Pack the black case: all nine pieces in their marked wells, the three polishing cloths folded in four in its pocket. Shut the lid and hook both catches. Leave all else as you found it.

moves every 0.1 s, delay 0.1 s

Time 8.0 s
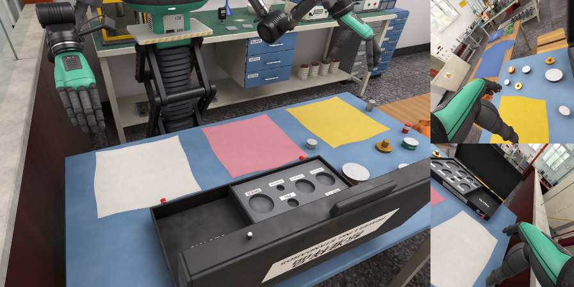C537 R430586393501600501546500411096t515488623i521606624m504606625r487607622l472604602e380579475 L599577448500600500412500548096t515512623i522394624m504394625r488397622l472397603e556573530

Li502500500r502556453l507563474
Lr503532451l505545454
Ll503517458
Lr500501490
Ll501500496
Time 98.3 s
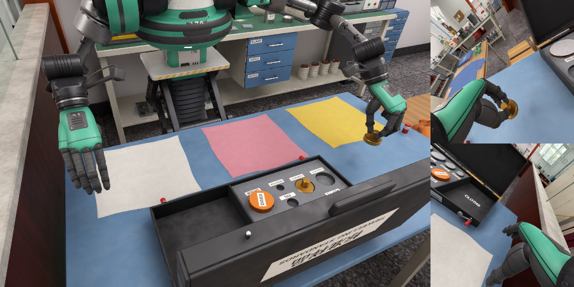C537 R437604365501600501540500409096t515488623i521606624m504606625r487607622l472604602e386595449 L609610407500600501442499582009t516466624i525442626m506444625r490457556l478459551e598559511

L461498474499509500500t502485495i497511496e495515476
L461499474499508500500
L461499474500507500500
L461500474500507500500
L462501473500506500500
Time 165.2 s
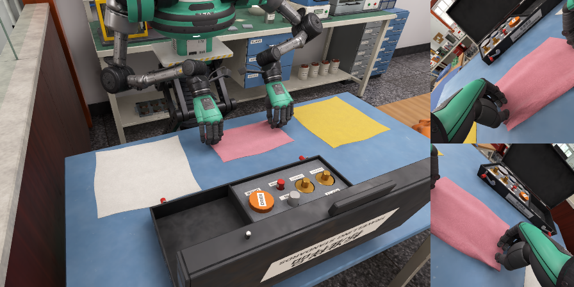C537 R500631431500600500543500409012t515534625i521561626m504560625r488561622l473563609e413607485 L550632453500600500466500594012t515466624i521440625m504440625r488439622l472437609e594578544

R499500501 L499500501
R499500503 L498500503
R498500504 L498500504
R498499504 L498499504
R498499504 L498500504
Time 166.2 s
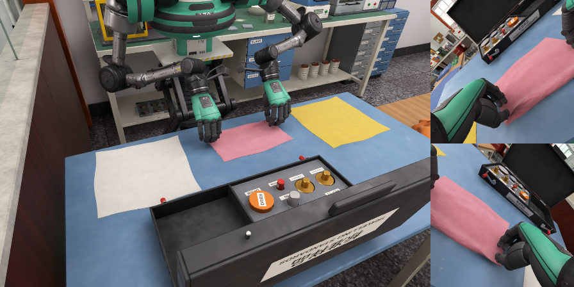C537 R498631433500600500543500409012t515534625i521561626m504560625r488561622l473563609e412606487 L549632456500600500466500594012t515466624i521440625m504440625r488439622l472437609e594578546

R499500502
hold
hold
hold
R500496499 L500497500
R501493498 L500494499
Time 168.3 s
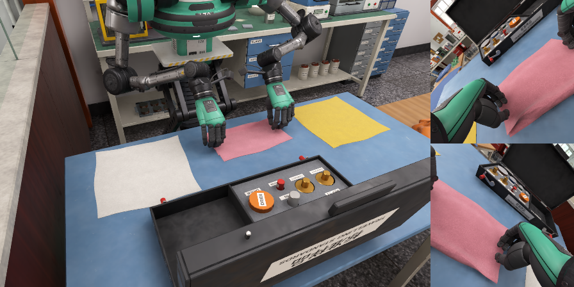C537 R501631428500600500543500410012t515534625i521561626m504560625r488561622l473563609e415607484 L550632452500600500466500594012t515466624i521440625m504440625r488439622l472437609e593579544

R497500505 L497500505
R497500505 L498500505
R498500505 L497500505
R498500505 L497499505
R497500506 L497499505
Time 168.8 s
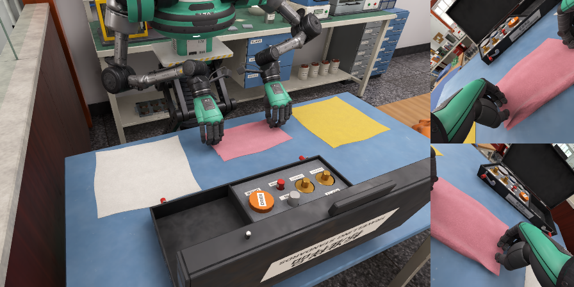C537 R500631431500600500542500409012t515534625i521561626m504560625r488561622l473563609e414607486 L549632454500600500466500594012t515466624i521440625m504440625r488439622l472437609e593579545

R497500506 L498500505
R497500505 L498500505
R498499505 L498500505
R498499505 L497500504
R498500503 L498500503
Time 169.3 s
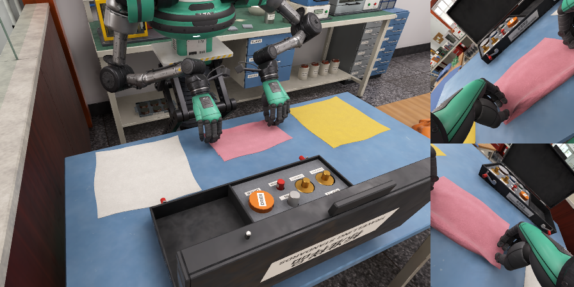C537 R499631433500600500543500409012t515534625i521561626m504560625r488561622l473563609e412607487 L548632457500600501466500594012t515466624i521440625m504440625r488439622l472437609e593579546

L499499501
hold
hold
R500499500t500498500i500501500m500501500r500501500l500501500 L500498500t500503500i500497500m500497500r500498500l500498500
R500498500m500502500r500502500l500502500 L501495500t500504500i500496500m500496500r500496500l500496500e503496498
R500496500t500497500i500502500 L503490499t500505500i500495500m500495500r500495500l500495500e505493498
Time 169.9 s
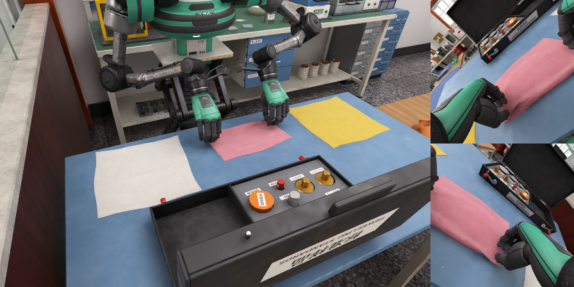C537 R498631434500600501542500409013t515533625i521561626m504561625r488561622l472563609e412607488 L547632457500600500466500594014t515468624i521439625m504439625r488438622l472436609e594578546

R501494500m500502500r500502500 L505486499
R501492499500499500500t500498500i500502500m500502500r500502500l500502500 L508482499t500504500i500496500m500496500r500496500l500496500
R502491498500498500500 L511479498500499500500
R503489497500496500500t501498500i500502500m500502500r500502500l500502500 L514479498t500505500i500495500m500495500r500496500l500496500
R505489496500493500500l500502500 L516480498500499500500i500497500
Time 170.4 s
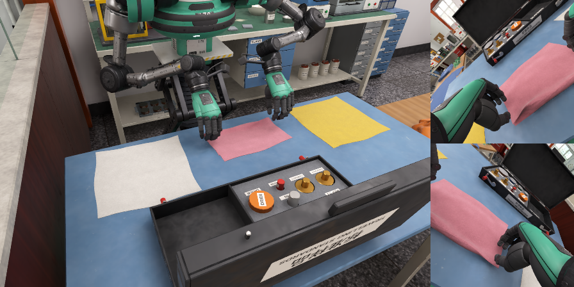C537 R499628433500600500544500410018t514530625i521563626m504564625r488564622l472566609e413607487 L551624457500600500466500594025t515473624i521433625m504433625r488432622l472430609e596574546

R507489494500490500500t500497500i500502500m500502500r500502500l500502500 L518481498500499500500t500505500i500495500m500495500r500495500l500495500
R509489493500488500500t500498500 L518482498500498500500i500497500l500497500
R510490493500486500500t500498500i500503500m500502500r500503500l500502500e501497480 L519483498500498500500t500505500i500495500m500496500r500495500l500495500
R510492493500485500500i500502500r500502500 L520483498500498500500i500497500
R511493493500484500500t500498500i500503500m500503500r500503500l500503500 L522484498500498500500t500505500i500495500m500495500r500495500l500495500
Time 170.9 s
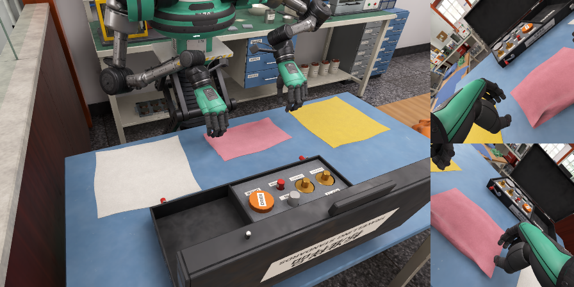C537 R503623431500600500560500420024t515527625i521566626m504566625r488567622l472569609e414606479 L560615455500600500463500593037t515479624i521427625m504427625r488426622l472425609e600566548

R513493493500484499500i500501500m500502500r500501500l500502500 L522485498i500497500m500497500r500497500l500497500
R513494493500483499500t500497500i500502500m500503500r500502500l500503500 L522486498500498500500t500505500i500495500m500495500r500495500l500495500
R513496494500482499500m500501500l500501500 L523487498t500503500i500498500m500498500r500498500l501498500
R514497494500481500500t500497500i500503500m500502500r500502500l500502500 L523488498t500505500i500495500m500495500r500495500l501495500
R514497494500481500500i500502500 L523489498500499500500t501503500i500498500m500498500r500498500l500498500
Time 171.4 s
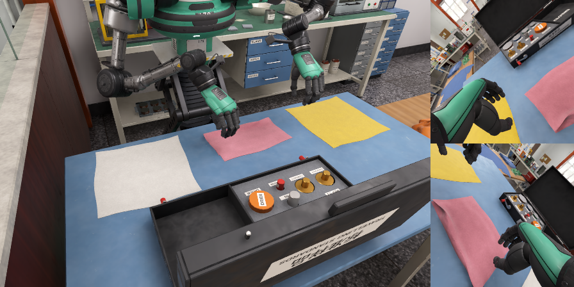C537 R509620427501600500581499441030t515524625i521569626m504570625r488570622l472572609e416604469 L571607454500600500460500592050t514485624i521421625m504421625r488420622l472418610e603556552

R515497495500480499500t500498500i500502500m500503500r500503500l500503500 L523489498t501505500i500495500m500495500r500495500l500496500
R515498496500480499500m500502500r500502500 L523490498
R515498496500481500500t500497500i500502500m500502500r500503500l500503500 L520491498
R515498496501481500500t500498500r500501500l500501500 L516494499
R514499496501481499500t500497500i500503500m500502500r500502500l500502500 L511496499
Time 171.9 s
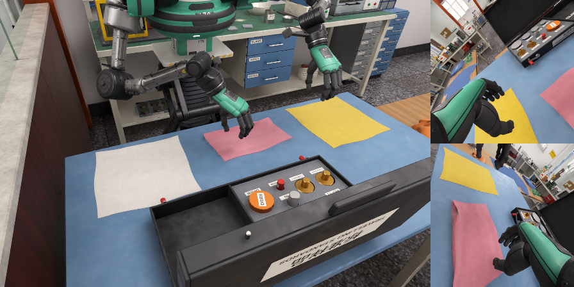C537 R517619424500600500596499473035t515522625i521572626m504572625r488573622l472575609e420600459 L583602453500600500459500591060t515490624i521416625m504416625r488415622l472413610e604548555

R514500496500481499500i500502500 L507497500
R515501497500481499500t500497500i500502500m500503500r500502500l500503500 L503498500
R515501497500482500500m500502500l500502500
R515502497500483500500t500498500i500502500m500502500r500503500l500502500
R515503497500484499500r500502500
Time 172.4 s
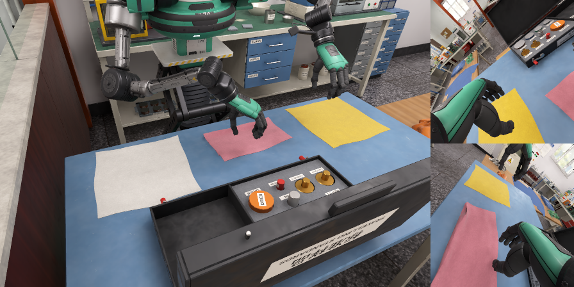C537 R525619423501600501600499507042t514518625i521575626m504576625r488575622l472578609e428597451 L586601453500600500459500591060t515491624i521416625m504415625r488415622l472413610e604546556

R515504497500484499500t501498500i500503500m500502500r500503500l500502500
R514505497500485500500 L500500500
R513506498500487500500t500497500i500503500m500503500r500502500l500503500
R512508499500489500500t500498500
R509510499500491500500
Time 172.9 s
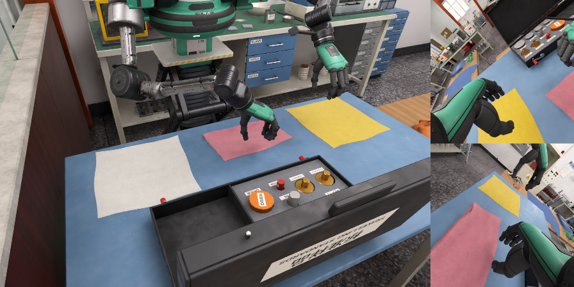C537 R532621421501600501594499534047t515516625i521578626m504578625r488579622l472581609e437593446 L586601453500600500459500591060t515491624i521416625m504415625r488415622l472413610e604546556

R507511499500493499500
R505510499500496499500
R503509500
R502507500
R501506500
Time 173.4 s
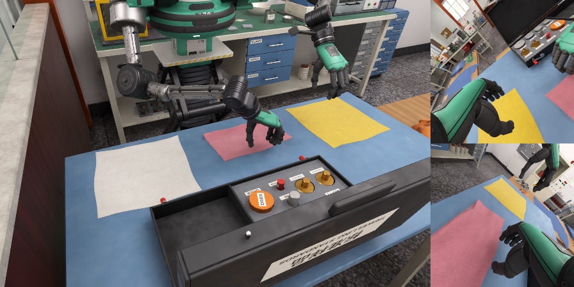C537 R536627421502600501590498544050t515515625i521580626m504580625r488579622l472582609e442591445 L586601453500600500459500591060t515491624i521416625m504415625r488415622l472413610e604546556

R501504500
R500503500
hold
hold
hold
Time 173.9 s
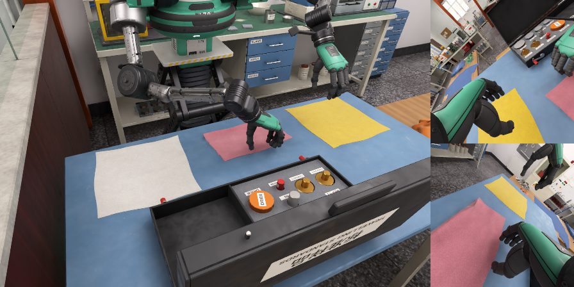C537 R536629421502600501590498544050t515515625i521580626m504580625r488579622l472582609e442592446 L586601453500600500459500591060t515491624i521416625m504415625r488415622l472413610e604546556

R499501501
R499503502
R498504502
R499505501
R499506501
R500505501
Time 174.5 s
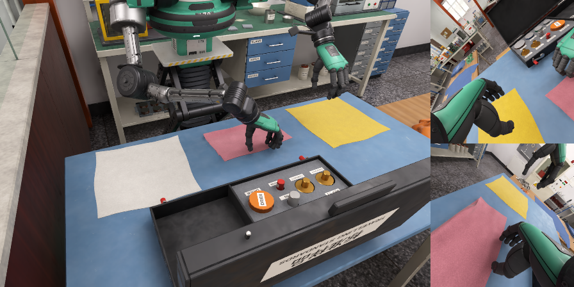C537 R536631421502600501590498544050t515515625i521580626m504580625r488579622l472582609e442592446 L586601453500600500459500591060t515491624i521416625m504415625r488415622l472413610e604546556

R500504500
R500503500
R500503500
R500500500
hold
hold
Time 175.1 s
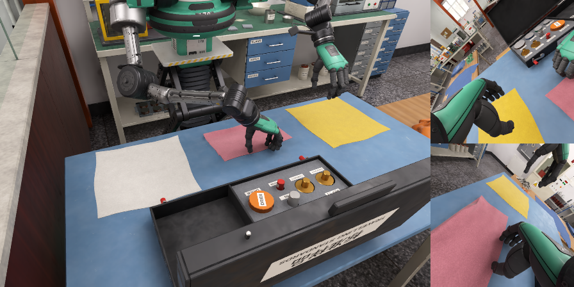C537 R536632421502600501590498544050t515514624i521579626m504580625r488579622l472582609e442593446 L586601453500600500459500591060t515491624i521416625m504415625r488415622l472413610e604546556

hold
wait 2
R499500502
R498500503
R498500504
R498500504
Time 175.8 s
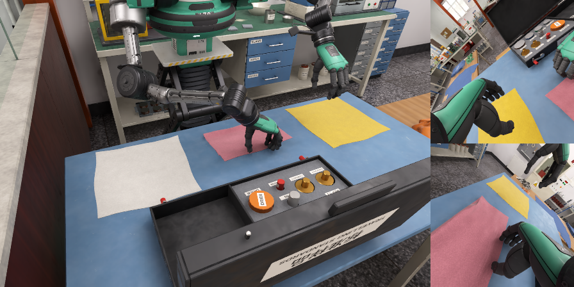C537 R535632422502600501590498544050t515514624i521580626m504580625r488579622l472582609e441593447 L586601453500600500459500591060t515491624i521416625m504415625r488415622l472413610e604546556

R498500504t500499500
R498500504
R498500504
R498500504
R498500504
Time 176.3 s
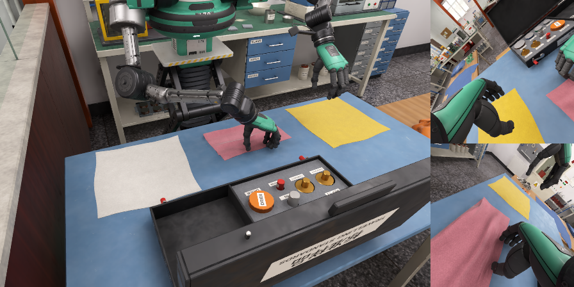C537 R534632424502600501590498544051t515514624i521580626m504580625r488579622l472582609e440594448 L586601453500600500459500591060t515491624i521416625m504415625r488415622l472413610e604546556

R498500503
R498500503
R498500504
R498500504t501501500
R498500504
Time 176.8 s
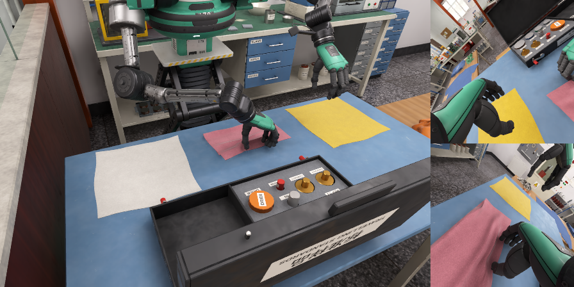C537 R533632426502600501590498544051t515514624i521580626m504580625r488579622l472582609e438595448 L586601453500600500459500591060t515491624i521416625m504415625r488415622l472413610e604546556

R498500504
R498500504
hold
hold
hold
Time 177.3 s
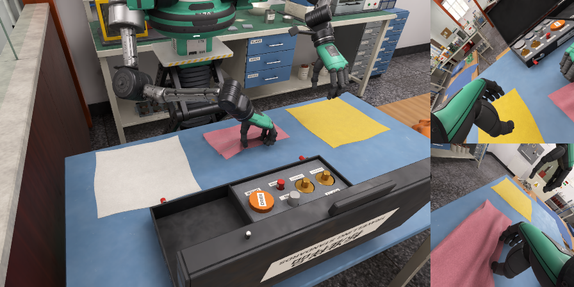C537 R533632428502600501590498544050t515514624i521580626m504580625r488579622l472582609e437595449 L586601453500600500459500591060t515491624i521416625m504415625r488415622l472413610e604546556

hold
R499499501
R499498502
R498498504
R497498507
R496499509
R496499509
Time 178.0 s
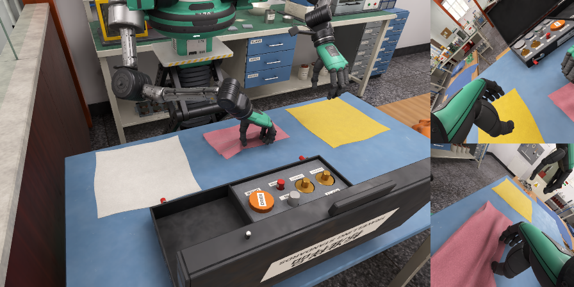C537 R532631429502600501590498544050t515514624i521580626m504580625r488579622l472582609e436596450 L586601453500600500459500591060t515491624i521416625m504415625r488415622l472413610e604546556

R496499509
R496499509
R496500509
R495500509
R495500509
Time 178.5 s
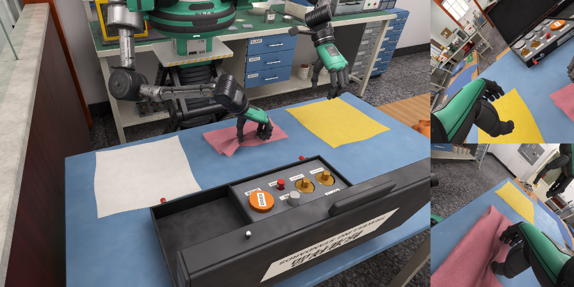C537 R530631434502600501590498544050t515514624i521580626m504580625r488579622l472582609e432597452 L586601453500600500459500591060t515491624i521416625m504415625r488415622l472413610e604546556

R496500509
R496500509
R497500508
R497500506
R498500504
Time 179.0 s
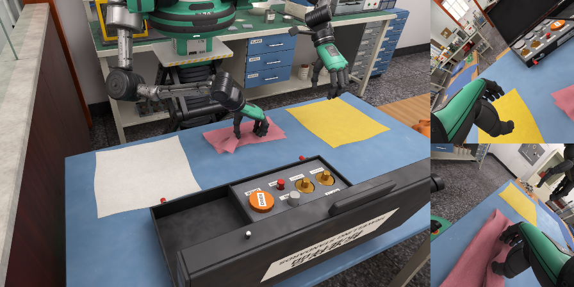C537 R528631438502600501590498544050t515514624i521580626m504580625r488579622l472582609e430598453 L586601453500600500459500591060t515491624i521416625m504415625r488415622l472413610e604546556

hold
hold
hold
R501497498
R502494495
R503488491
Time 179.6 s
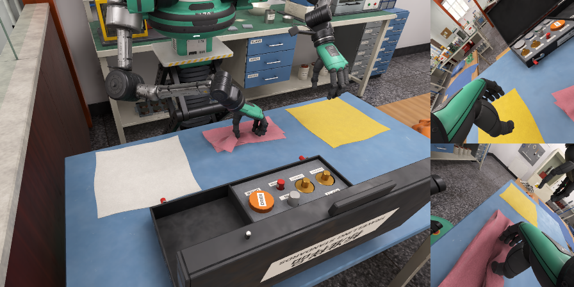C537 R527631439502600501590498544050t515514624i521580626m504580625r488579622l472582609e429598454 L586601453500600500459500591060t515491624i521416625m504415625r488415622l472413610e604546556

R502484489500500499500
R498483486501500498500
R494484483501500497500
R491487481501500497500
R489492481502500497500
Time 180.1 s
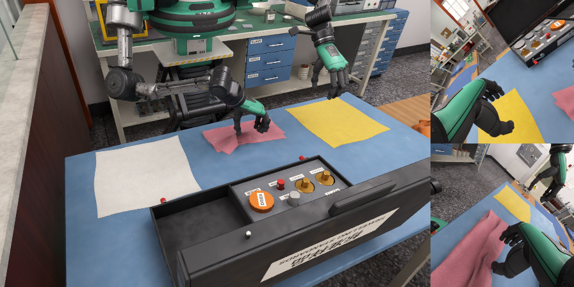C537 R527624433504600502590495544050t515514624i521580626m504580625r488579622l472582609e430596450 L586601453500600500459500591060t515491624i521416625m504415625r488415622l472413610e604546556

R487498481502500497500
R486502481501500497500
R488509485501500498500
R491515490
R494514495
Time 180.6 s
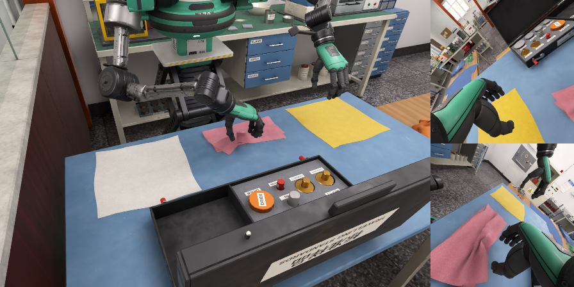C537 R521623424509599504589490544050t515514624i521580626m504580625r488579622l472582609e426595449 L586601453500600500459500591060t515491624i521416625m504415625r488415622l472413610e604546556

R497510498
hold
hold
hold
R500501500
R499503498
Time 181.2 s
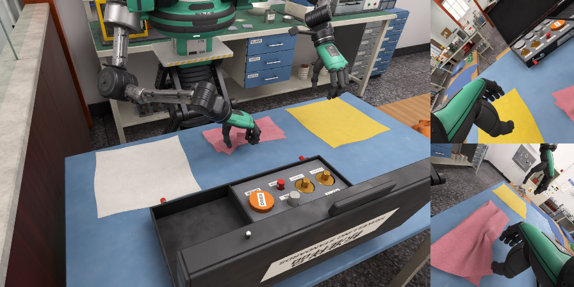C537 R519628422509599504589490544050t515514624i521580626m504580625r488579622l472582609e425595450 L586601453500600500459500591060t515491624i521416625m504415625r488415622l472413610e604546556

R499504497
R499504497
R499505498
R499505498
R499505499
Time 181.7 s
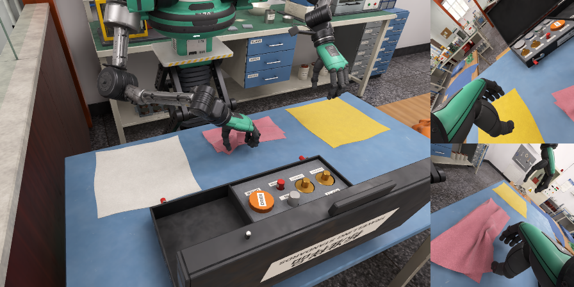C537 R519630421509599505589490544050t515514624i521580626m504580625r488579622l472582609e425595450 L586601453500600500459500591060t515491624i521416625m504415625r488415622l472413610e604546556

R500503499
R500502500
Rt499500500
hold
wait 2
Rt499499500
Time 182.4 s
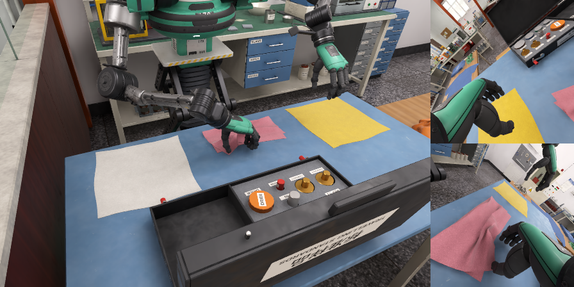C537 R519631421509599504589490544050t515514624i521580626m504580625r488579622l472582609e425596450 L586601453500600500459500591060t515491624i521416625m504415625r488415622l472413610e604546556

R500501500
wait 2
R499501499
R498501496
R498501494
R497501493
R497501492t500499500
R497501492
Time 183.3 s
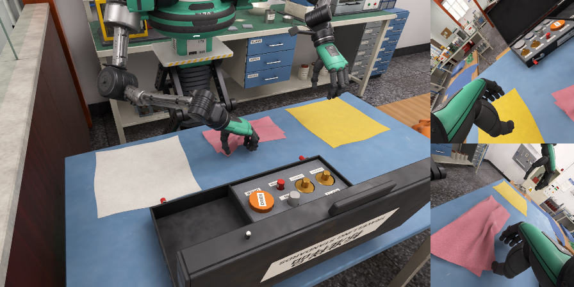C537 R518631418509599504589490544050t515515624i521580626m504580625r488579622l472582609e425595449 L586601453500600500459500591060t515491624i521416625m504415625r488415622l472413610e604546556

R497501493t500498500
R497501493
R497502493
R497502493
R496501493
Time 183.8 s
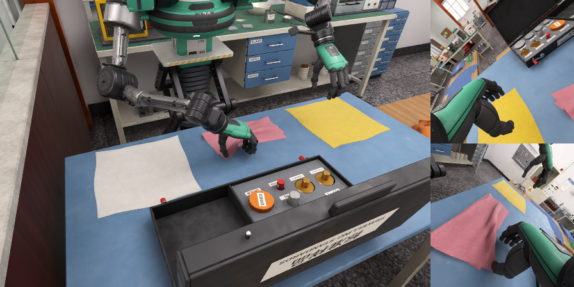C537 R517632415509599504589490543050t516515624i521580626m504580625r488579622l472582609e425594448 L586601453500600500459500591060t515491624i521416625m504415625r488415622l472413610e604546556

R496501492
R497502493
Rt499497501
Rt498497501
hold
Rt498496500
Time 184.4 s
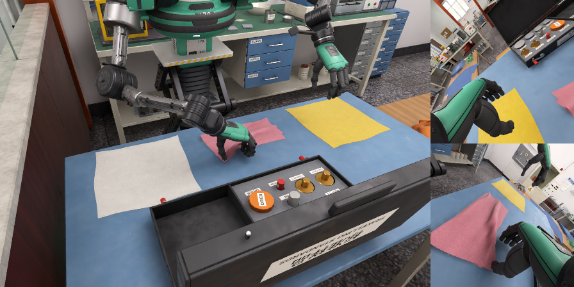C537 R516631412509599504589490543050t515515625i521580626m504580625r488579622l472582609e425593447 L586601453500600500459500591060t515491624i521416625m504415625r488415622l472413610e604546556

Lr500501500
hold
L499500499t500499500i500501500m500501500
L498500499
L497500498l500501500
L496500498
L496500497r500501500
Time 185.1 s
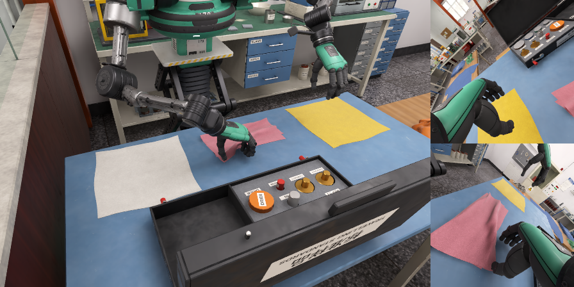C537 R516631412509600504589490544051t515514625i521580626m504580625r488579622l472582609e425593447 L585601452500600500459500591059t515490624i521416625m504416625r488416622l473414610e604547556

L495500497
L494500496i500501500m500501500
L493500496
L492501496500501500500t500499500l500501500
Rt500498500 L492501495500503500500
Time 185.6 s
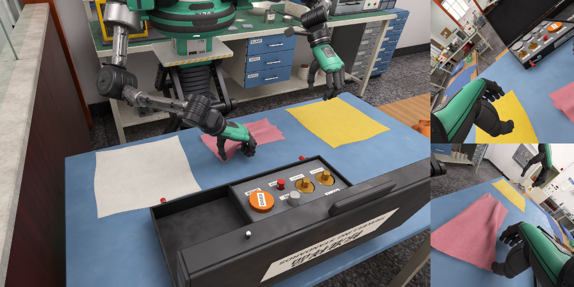C537 R516631412509600504589490543051t515514625i521580626m504580625r488579622l472582609e425593447 L582601451500600500459500591058t515490624i521417625m504417625r488417622l472414610e604551553

L491502495500505500500i500501500m500501500r500501500
L491502495499507500500
L490503495499508500500t500499500
L490503495499509500500
L491503495499510500500i500501500r500501500
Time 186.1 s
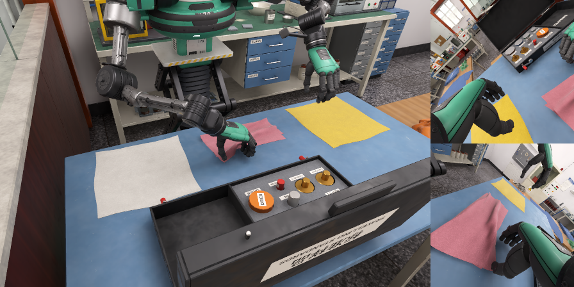C537 R516632412509600504589490544051t515514624i521580626m504580625r488579622l472582609e425593447 L578602448500600499470501595056t516489624i521418625m504418625r488417622l472415610e604554551

L491503495499511501500
L491504495500512501500t500498500l500501500
L491504495499513500500t499499500m500501500
L491504494499513500500t499498500i500501500m500500501
L491504495499513500500t500500501m500501500
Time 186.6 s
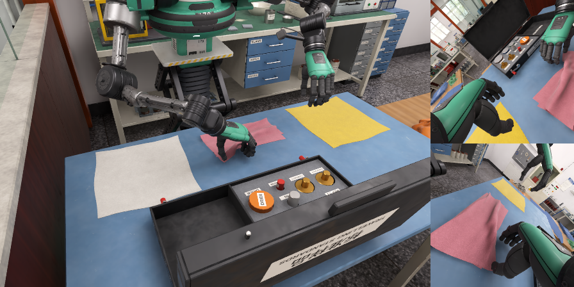C537 R516632412509600504589490544051t515514624i521580626m504580625r488579622l472582609e425593447 L573604446499600498491502600054t515488624i521419625m504418625r488418622l472416610e603556550

L491504495499514501500t500499500m500501500r500501500
Rt500498500 L491504495499514501500
L492505495499514500500t500499500m500501500l500501500
L491505495499515500500
L492505495499515500500i500501500m500501500r500501500
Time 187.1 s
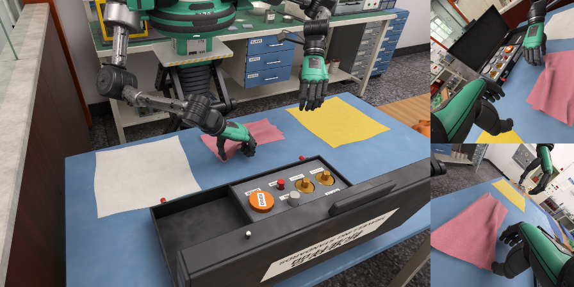C537 R516632412509600504589490544051t515514624i521580626m504580625r488579622l472582609e425593447 L568607443498600497516504599052t515487624i521419625m504419625r488419622l472417610e603558548

L492505495499515501500
L492505495498515501500m500501500
L492505495498515500500
L491506496499515500500t500498500i500501500r500501500l500501500
L492506496499515500500t500499500
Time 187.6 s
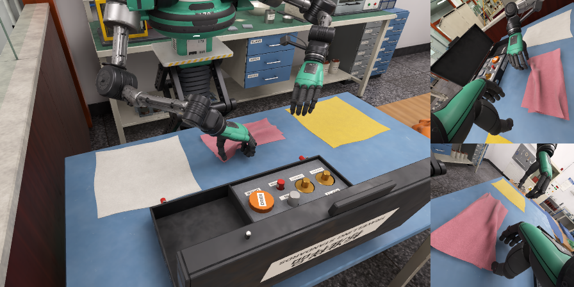C537 R516632412509600504589490544051t515514624i521580626m504580625r488579622l472582609e425593447 L564609441496600495542506591051t515486624i521420625m504420625r488420622l472418610e602561545

L492506496499515500500t500498500
L492506495499515500500t500499500m500501500
L492506495499515501500
L493507495499514501500
L493507496499513500500i500501500r500501500l500501500
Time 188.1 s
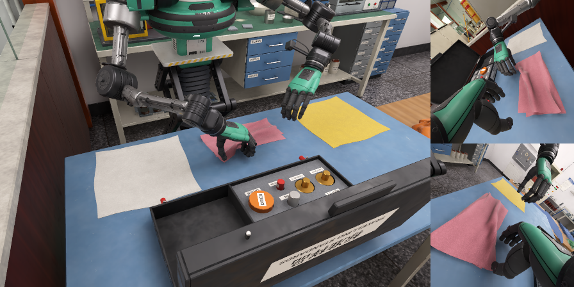C537 R516632412509599504589490544051t515514624i521580626m504580625r488579622l472582609e425593447 L560612439493600495565508576049t515485624i521421625m504421625r488420622l472419610e601566539

L492507496499513500500
L492507496499513500500m500501500
L493508496500512500500
L494508496500511500500t500498500i500501500r500501500
L493508496499511500500t500499500
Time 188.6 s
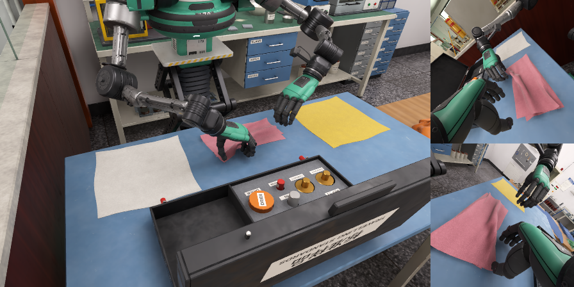C537 R516632412509600504589490544051t515514624i521580626m504580625r488579622l472582609e425593447 L555617437492600495581510558048t515484624i521422625m504422625r488421622l472419610e598572531

L493508496499510500500t500499500l500501500
L494508496499509500500
L494508496500508501500m500501500
L494509497500506500500
L494509497500504500500
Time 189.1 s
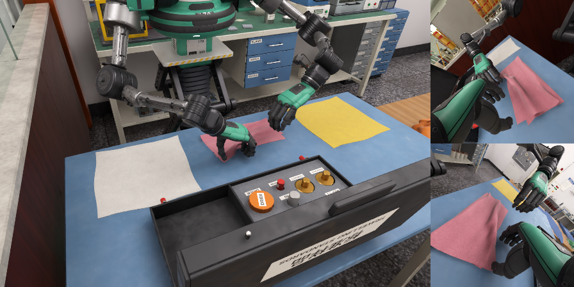C537 R516632412509599504589490544051t515514624i521580626m504580625r488579622l472582609e425593447 L552621435490599496589511544046t515484624i521423625m504423625r488422622l472420610e595575526

L495509497
Rt500499501 L496508497
L497508498
L497508498
L497507498
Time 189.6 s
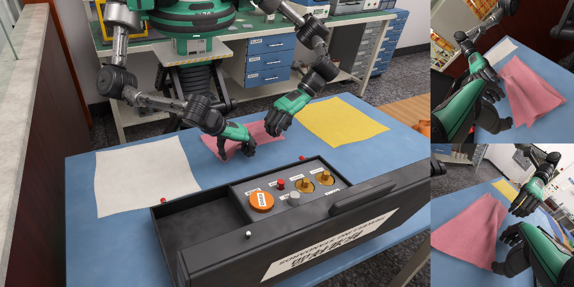C537 R515631412509600504589490544050t515514625i521580626m504580625r488579622l472582609e425593447 L550625434490599496590511543046t515484624i521423625m504423625r488422622l472420610e593577524

Rt500498500 L498506498
L498505499
L499505500
L499504500
Rt500498500 L500503499
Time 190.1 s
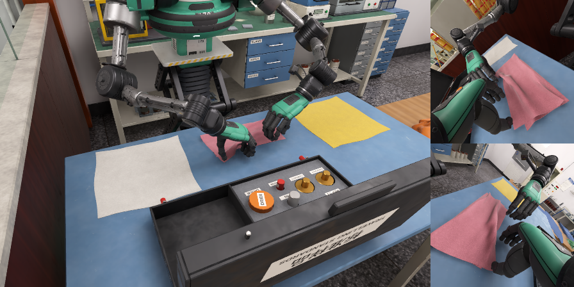C537 R516631412509600504589490544050t515514625i521580626m504580625r488579622l472582609e425593447 L549628433490599496590511543046t515484624i521423625m504423625r488422622l472420610e592579524

Rt500498499
L500501500
L499500500
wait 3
L500500500
Rt500499501 L500502502
